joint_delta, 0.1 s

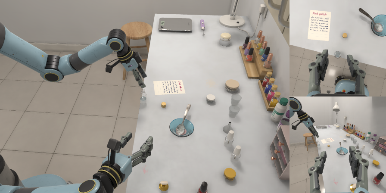R joints 35 -1 76 73 -71 108, 639 -23 220, 38 91 -15, 92 -38 8, 60. L joints 34 16 91 11 -99 11, 603 363 130, 40 8 -91, 21 -98 0, 50. Torso joints 421. Camera 716 -516 856, -9 73 -68, 99 10 -2

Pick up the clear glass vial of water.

R500500506499498504500 L508502506503487501500 T491
